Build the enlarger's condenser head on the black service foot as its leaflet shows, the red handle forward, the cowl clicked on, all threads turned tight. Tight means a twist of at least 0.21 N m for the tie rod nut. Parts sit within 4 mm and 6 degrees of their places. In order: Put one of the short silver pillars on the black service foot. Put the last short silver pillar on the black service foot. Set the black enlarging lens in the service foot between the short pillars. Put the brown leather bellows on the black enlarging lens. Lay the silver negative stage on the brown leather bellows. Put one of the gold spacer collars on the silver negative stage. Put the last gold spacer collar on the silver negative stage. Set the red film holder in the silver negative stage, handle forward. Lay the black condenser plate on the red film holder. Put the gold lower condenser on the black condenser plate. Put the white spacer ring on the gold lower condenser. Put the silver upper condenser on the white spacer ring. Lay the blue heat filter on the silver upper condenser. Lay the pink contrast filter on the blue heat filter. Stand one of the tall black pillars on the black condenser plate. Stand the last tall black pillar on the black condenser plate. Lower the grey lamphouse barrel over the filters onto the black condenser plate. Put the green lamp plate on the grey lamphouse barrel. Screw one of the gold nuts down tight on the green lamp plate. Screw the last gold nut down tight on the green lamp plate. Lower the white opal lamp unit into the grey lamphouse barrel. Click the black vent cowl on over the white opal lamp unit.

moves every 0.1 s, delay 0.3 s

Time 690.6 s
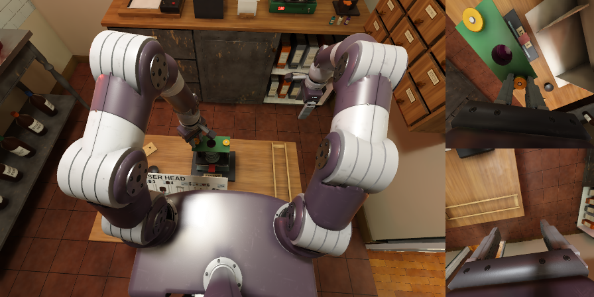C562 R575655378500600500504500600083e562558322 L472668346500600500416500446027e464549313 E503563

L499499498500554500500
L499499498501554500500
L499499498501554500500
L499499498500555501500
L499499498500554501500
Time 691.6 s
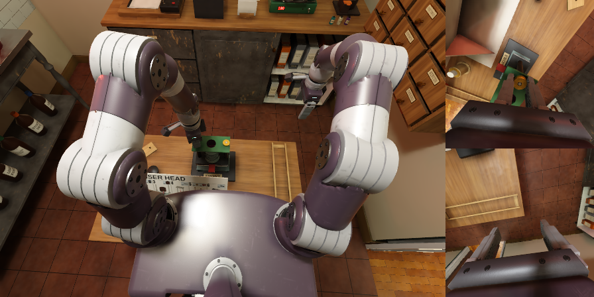C562 R575655378500600500504500600083e562558321 L472668346500600500483501599027e464549313 E503563

L499499499501554500500
L499499499501554500500
L499499499501554500500
L499499499501551500500
L499499499501531499500
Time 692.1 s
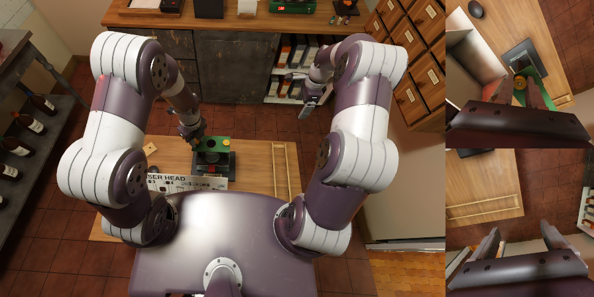C562 R575655378500600500504500600083e562558322 L472668346500600499577500564027e464549313 E503563

L499499499501510499500
hold
L499499499500500500500
hold
hold
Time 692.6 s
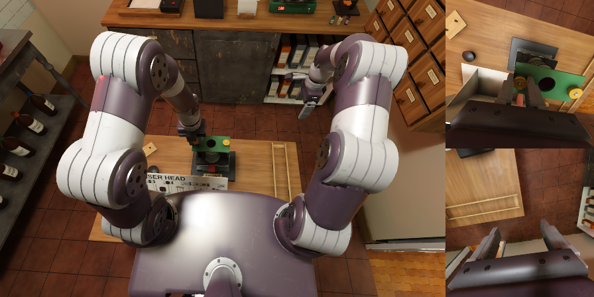C562 R575655378500600500504500600083e562558322 L472668346500600500600500500027e464549313 E503563

L499499499500477500510
L499499499500453500509
L499499499500446500500
L499500499499446499500
L500500499499446499500
L500499499500446500500
L500499498500446500500
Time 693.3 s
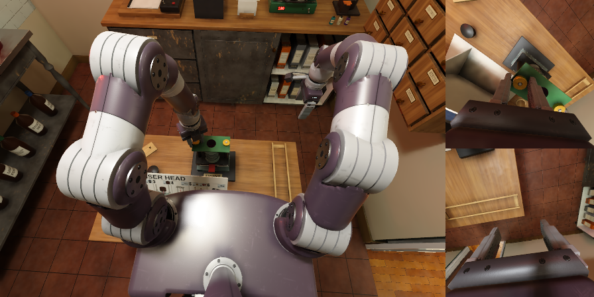C562 R576655378500600500504500600083e563558322 L472668346500600500585500553036e464549313 E503563

L499499498500446500500
L499499499499446500500
L500499500499446500500
L500500499500446500500
L500500499500446500500
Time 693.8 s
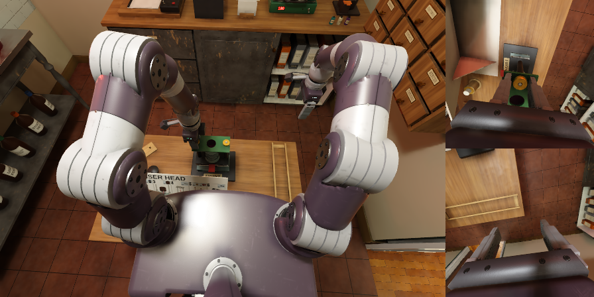C562 R575655378500600500504500600083e562558322 L472668346500600500497500600036e464549313 E503563

L500499499500446500500
L500499499500446500500
L499499499500446499500
L499499499500446499500
L500499499500446500500
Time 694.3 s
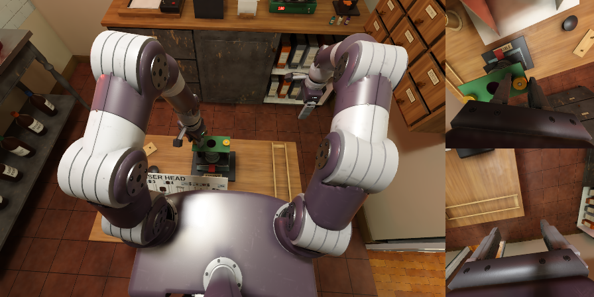C562 R576655378500600500504500600083e562558322 L472668346500600500408500539036e464549313 E503563

L500500499500446500500
L500500499500446499500
L499499499500446499500
L499499499500446500500
L500499499500446500500
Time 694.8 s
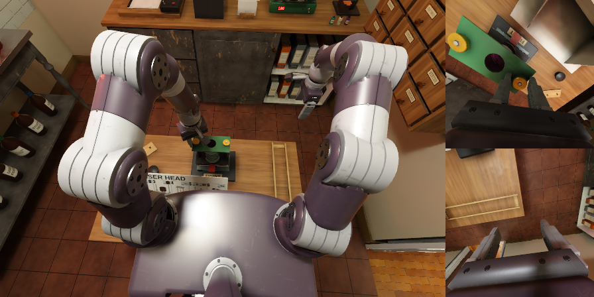C562 R576655378500600500504500600083e563558322 L472668346500600500414500449036e464549313 E503563

L500499499500446499500
L499499499500445499500
L499499500500446500500
L499499499500446500500
L500499499500446500500
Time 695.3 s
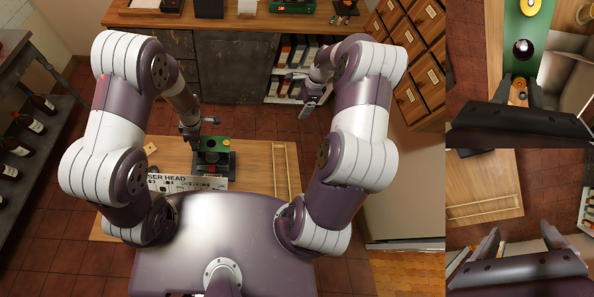C562 R576655378500600500504500600083e562558322 L472668346500600500501500400036e464549313 E503563

L500500499500450500500
L500500499500470500500
L499499499500490500500
hold
hold
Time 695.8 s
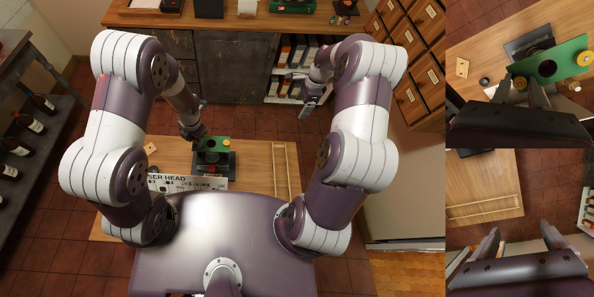C562 R576655378500600500504500600083e562558322 L472668346500600500586500449036e464549314 E503563

L500499499500523500464
L500499499500546500500
L500500499500554500500
L499500499501554500500
L499500499501554500500
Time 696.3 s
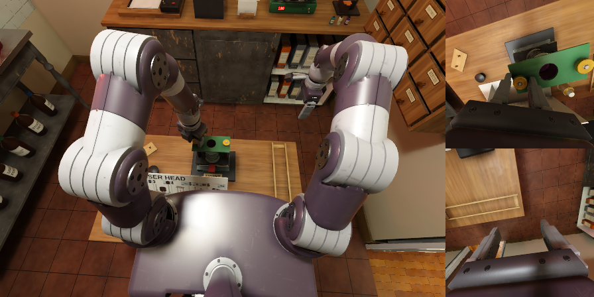C562 R576655378500600500504500600083e562558322 L472668346500600500577500436027e464549314 E503563

L500500499500554500500
L500500499500555500500
L500500499500554500500
L500500499500554500500
L500500499501555500500
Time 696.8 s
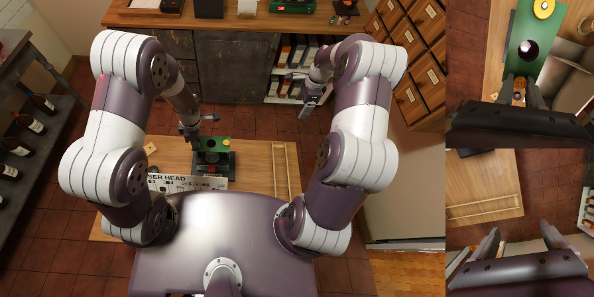C562 R576655378500600500504500600083e562558322 L472668346500600500494500400026e464549313 E503563

L499500499501555500500
L499500498500554500500
L499500498500554500500
L499500498501554500500
L499500498501554500500
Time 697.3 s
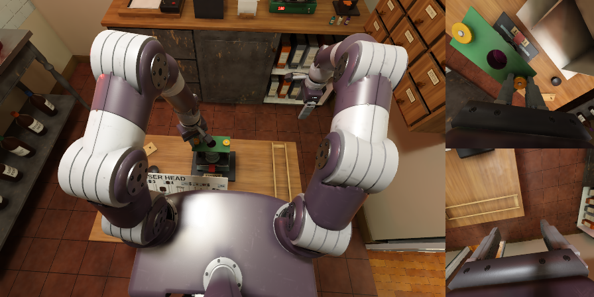C562 R576655378500600500504500600083e562558322 L472668346501600500411500455026e464549313 E503563

L499500498500554500500
L499500498500554501500
L499500498500555501500
L499500499500554500500
L499500499500554500500
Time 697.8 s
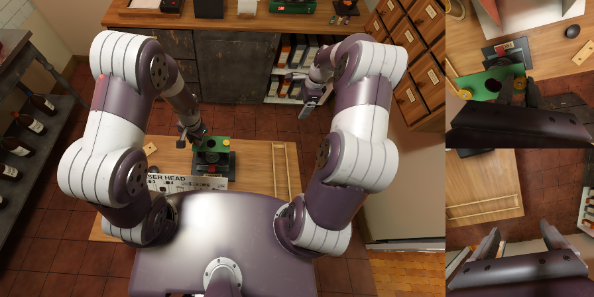C562 R575655378500600500504500600083e562558322 L472668346501600500422501562026e464549313 E503563

L499500499501555500500
L499500499501554500500
L499500499501554501500
L499500499501554501500
L499500499501555500500
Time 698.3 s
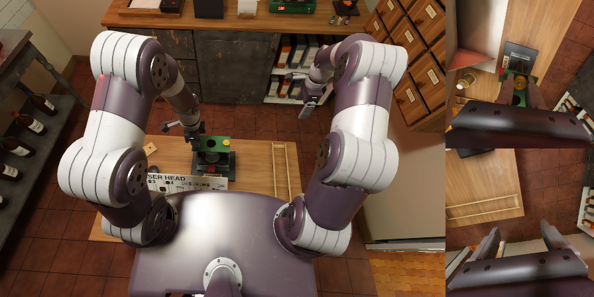C562 R575655378500600500504500600083e562558322 L472668346501600500504500600026e464549313 E503563

L499500499500554500500
L499500499500554500500
L499500499500550500500
L499499499500531500500
L499499499500511500500
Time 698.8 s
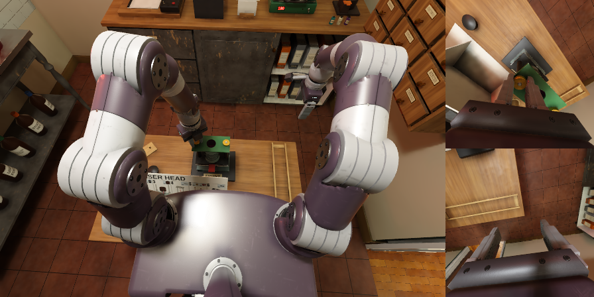C562 R575655378500600500504500600083e562558322 L472668346500600500589500546026e464549313 E503563

hold
hold
L499499499500476500510
L499499499500452500500
L499499499500443500500
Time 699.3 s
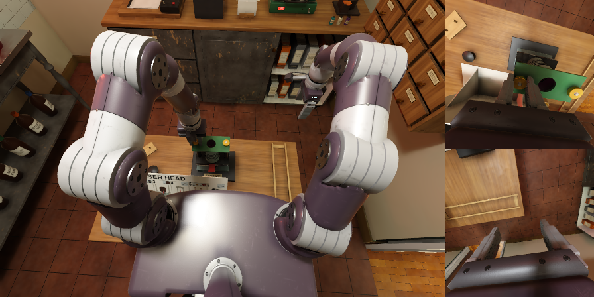C562 R575655378500600500504500600083e562558322 L472668346500600500600500499026e464549313 E503563

L499500499500444500500
L500500499500444500500
L500499498500443500500
L500499499500444500500
L499499499500444500500
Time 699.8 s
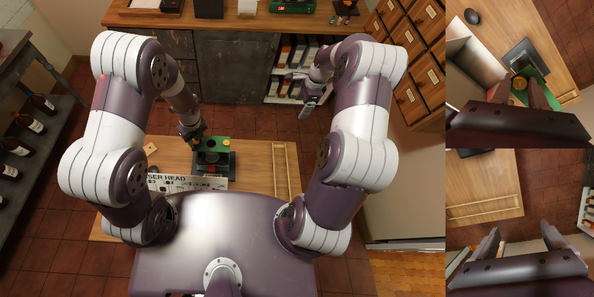C562 R576655378500600500504500600083e563558322 L472669346500600500562500578036e464549314 E503563

L499499499500444499500
L500499499500444499500
L500500499499444500500
L500500499499444500500
L500499499500444500500
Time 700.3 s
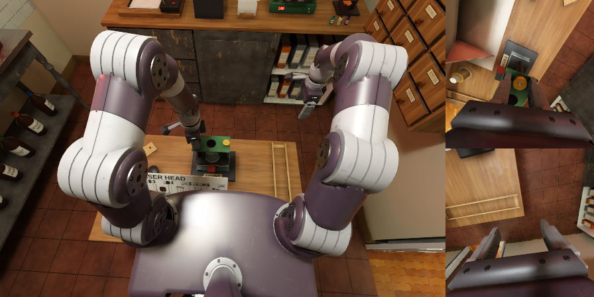C562 R576655378500600500504500600083e562558322 L472668346501600501460500592036e464549313 E503563

L500499499500444500500
L500499499500443499500
L499499499500443499500
L499499499500444500500
L500500499500444500500
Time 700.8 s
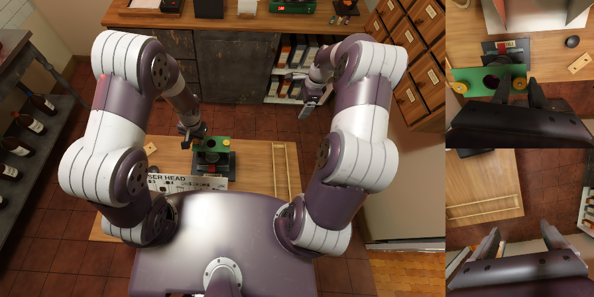C562 R576655378500600500504500600083e562558322 L472668346500600500402500519036e464549314 E503563

L500500499500444499500
L499499499500444499500
L499499499500444500500
L500499499500444500500
L500499499500444500500
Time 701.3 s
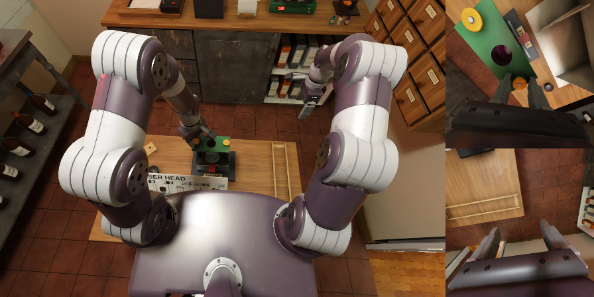C562 R575655378500600500504500600083e562558322 L472669346501600500446500416036e464549314 E503563

L499499499500444499500
L499500500500444499500
L499500499500448500500
L500499499500468500500
L500499499500489500500
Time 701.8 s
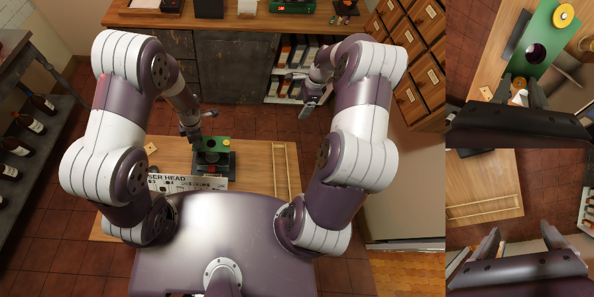C562 R575655378500600500504500600083e562558322 L472668346500600500539500408036e464549314 E503563

hold
hold
L500499499500522500464
L500499499500544500500
L499499499500550500500
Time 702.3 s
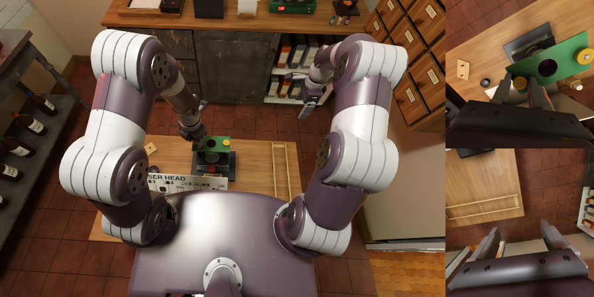C562 R575655378500600500504500600083e562558322 L472668346500600500579500439036e464549314 E503563

L500499499501550500500
L500499499501550500500
L500499499500551500500
L500499499500551500500
L500499499501550500500
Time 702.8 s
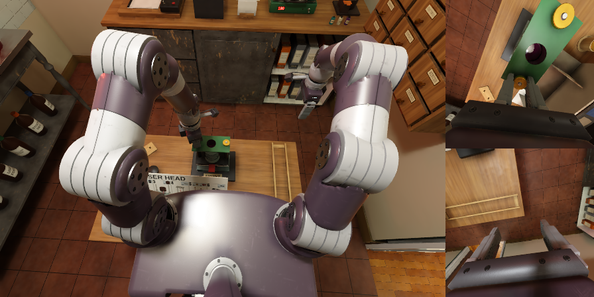C562 R576655378500600500504500600083e562558322 L472669346500600500520500402027e464549314 E503563

L500499499501550500500
L500499499501550500500
L500499499500550500500
L500499499500550500500
L499499499501551500500
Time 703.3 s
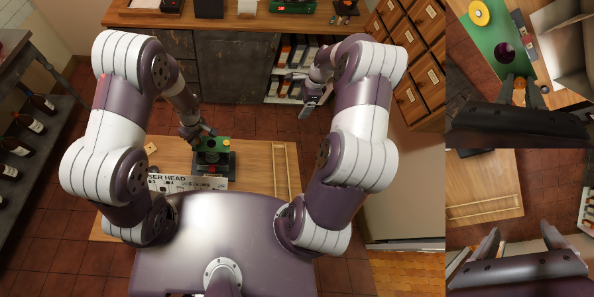C562 R576655378500600500504500600083e563558322 L472669346500600500430500428027e464549314 E503563

L499499498501549500500
L499499498500542500500
L499499498500535500500
L499499498500532500500
L499499499500531500500
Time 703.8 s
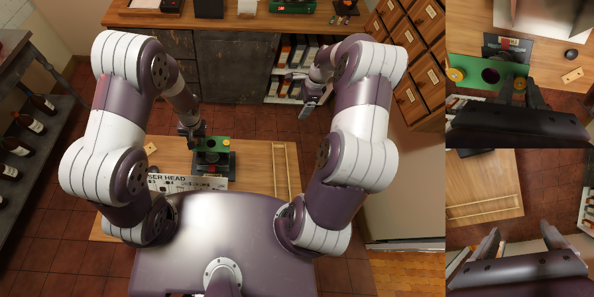C562 R575655378500600500504500600083e562558322 L472669346501600500403500523027e464549314 E503563

L499499499500531500500
L499499499500532500500
L499499499501532500500
L500499499501531500500
L500499499500531501500
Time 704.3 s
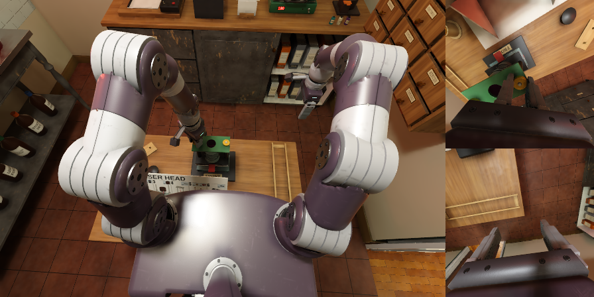C562 R575655378500600500504500600083e562558322 L472669346501600500429501570027e464549314 E503563

L500499499500531501500
L500499499501532500500
L499499499501532500500
L499499499500532500500
L500499499500531500500
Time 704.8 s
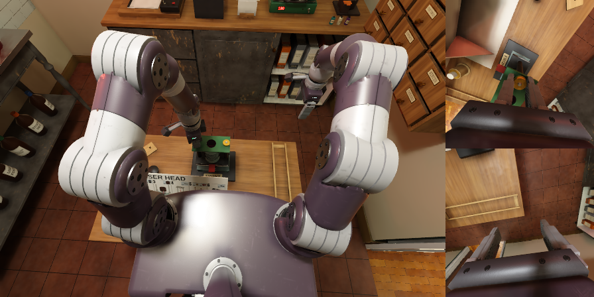C562 R576655378500600500504500600083e562558322 L472669346500600500486500599027e464549313 E503563

L500499499500530500500
L499499499500531500500
L499500499500529500500
L500500499501525500500
L500499499501518500500
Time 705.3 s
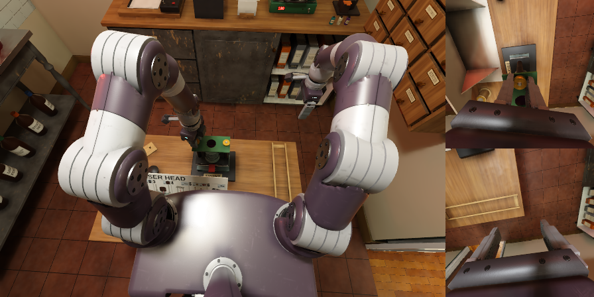C562 R576655378500600500504500600083e562558322 L472669346500600500543500590027e464549314 E503563

L499499499500510500500
hold
hold
L499499499500501500500
hold
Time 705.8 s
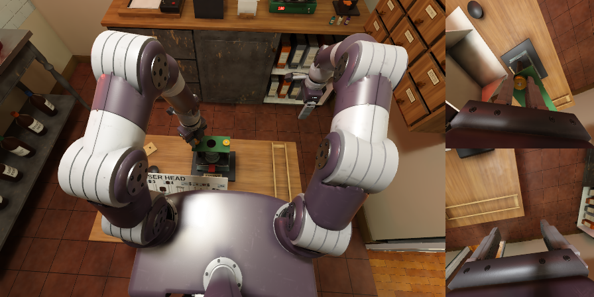C562 R575655378500600500504500600083e562558322 L472669346500600500571500571026e464549314 E503563

L499499499500501500521
hold
hold
hold
hold
hold
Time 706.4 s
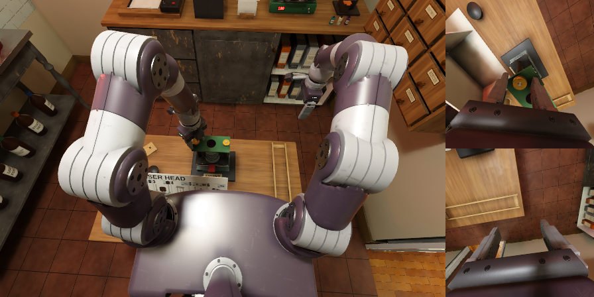C562 R576655378500600500504500600083e563558322 L472668346500600500571500570047e464549314 E503563

L500490502
L500480508
L501476517
L501477523
L501482523
L500488519
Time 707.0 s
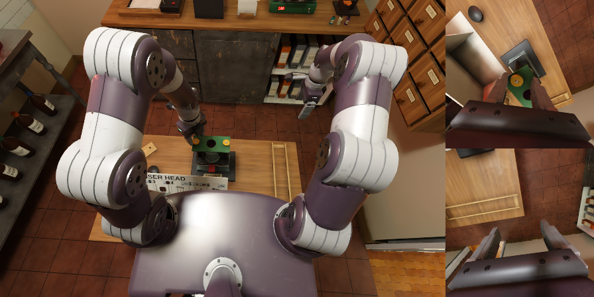C562 R576655378500600500504500600083e562558322 L472663349500600500572500570047e464547312 E503563

L500494510
hold
hold
L499499498
hold
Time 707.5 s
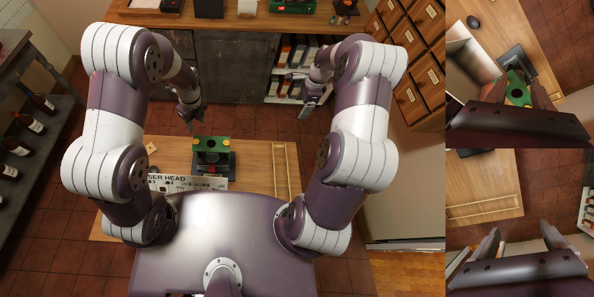C562 R576655378500600500504500600083e562558321 L472656358500600500572500570047e463546313 E503563

hold
B496500500
B484500500
B469500500
B457500499
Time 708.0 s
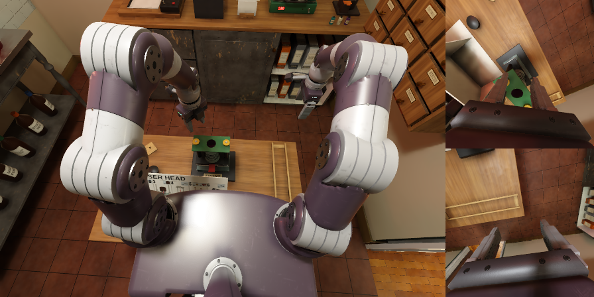C562 R575655378500600500504500600083e562558321 L472656358500600500572500570047e463546312 E503563

B451501499
B452501499
B459500499
B473500500
hold
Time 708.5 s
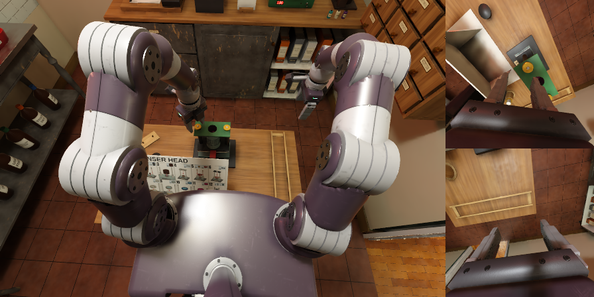C562 R575654377500600501504499600083e562557325 L472655358500600500572500570047e463545316 E503563

hold
hold
hold
hold
hold
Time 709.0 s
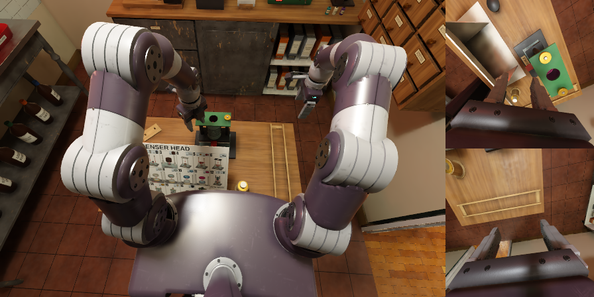C562 R576655378500600500504500600083e562559322 L472656359500600500571500570047e463546313 E503563

hold
hold
L501500499
L509499491500496500500
L519498481500492500500
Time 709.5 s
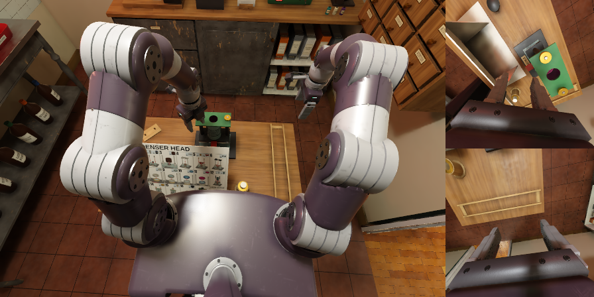C562 R576655378500600500504500600083e563558322 L472656359500600500572500570047e463546314 E503563

L528498472500489500500
L534498467500486500500
L537499465500483500500
L538499466500482499500
L537499466499481499500
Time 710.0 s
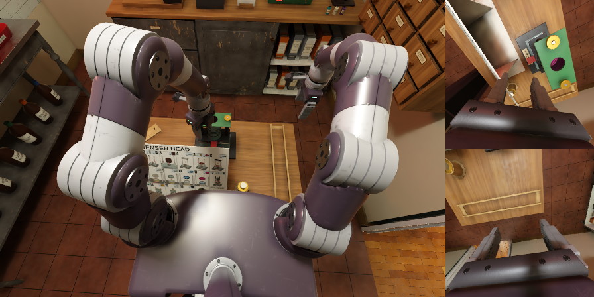C562 R576655378500600500504500600083e562558322 L484656348499600500559500581047e469543307 E503563

L537501465499481499500
L537505465499481499500
L536511466499480499500
L533520469499480499500
L529528473500480499500
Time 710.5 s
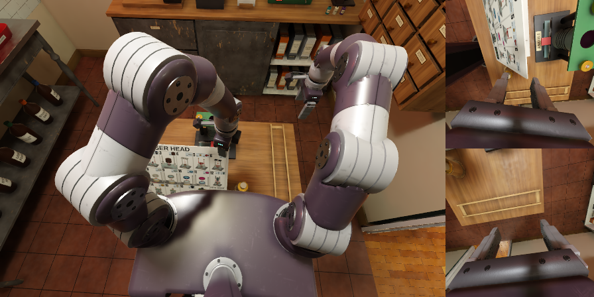C562 R575655378500600500504500600083e562558322 L505657330499600501527500596047e479542298 E503563

R499499499 L523536478500480499500
L518542483499481498500
L511546488499482498500
L505548493500482499500
L502548497500483499500
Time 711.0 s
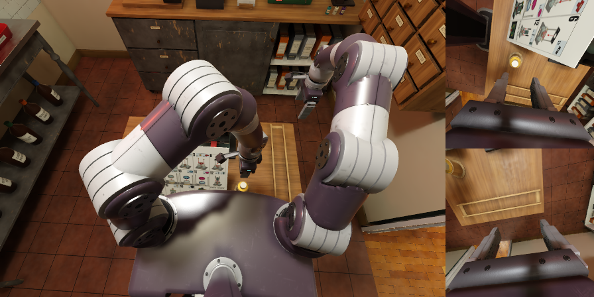C562 R575655378500600500504500600083e562558322 L520674317499600500489500599047e495554298 E503563

L500546499500485499500
L499537499501488499500
L499526499501492498500
L499514499
hold
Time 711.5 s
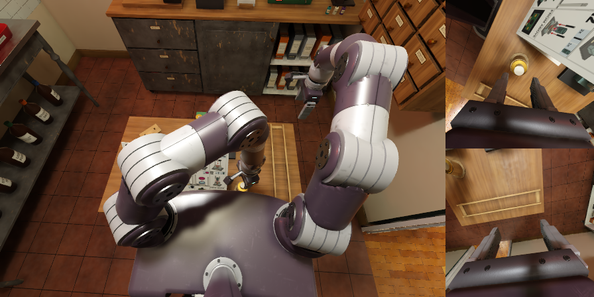C562 R575655378500600500504500600083e562558322 L521697315499600499462500593047e505571303 E503563

hold
L499499499500500500500
hold
L499501500
L500510499
L500519499
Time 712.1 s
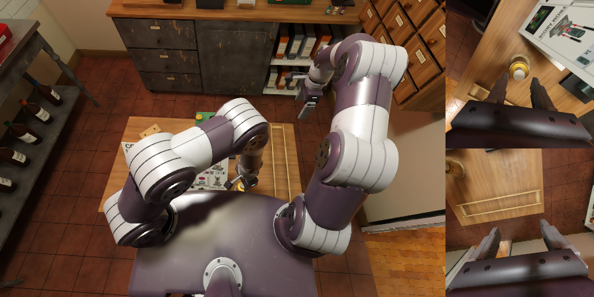C562 R575655378500600500504500600083e562558322 L521702315500600500458500591047e507577305 E503563

L499522499
L500519499
L500510499501499500500
L499502499
hold
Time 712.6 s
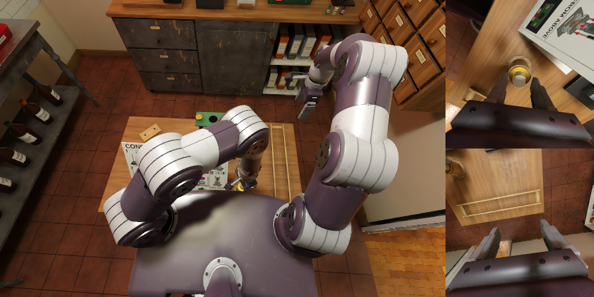C562 R575655378500600500504500600083e562558322 L521711315500600499458500591047e509584306 E503563

hold
L499500499500500500460
L499500499500500500460
L499499500500500500464
hold
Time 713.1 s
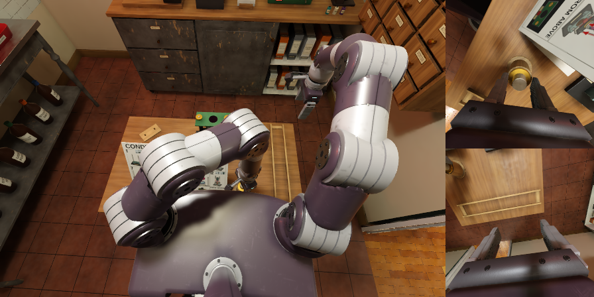C562 R575655378500600500504500600083e562558322 L522712315499600500457500590047e510586306 E503563

L499497499
L499488499
L499478499
L499474499
L499473499
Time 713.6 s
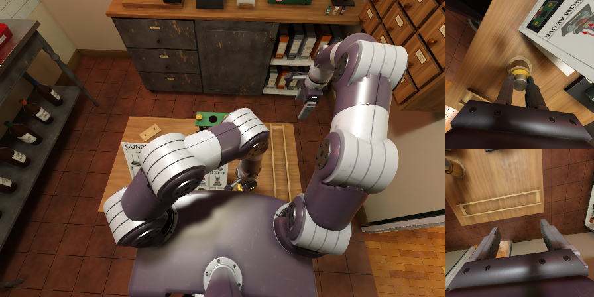C562 R575655378500600500504500600083e562558322 L521710315499600500457500590027e509584306 E503563

L500472499
L500470499
L499462499
L499454499
L498449500
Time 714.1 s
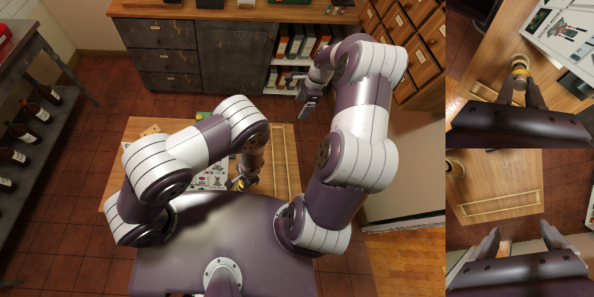C562 R575655378500600500504500600083e562558322 L522697315500600500457500590027e506574304 E503563

L496447501
L494447504
L491449507
L485451512
L479455517500501500500
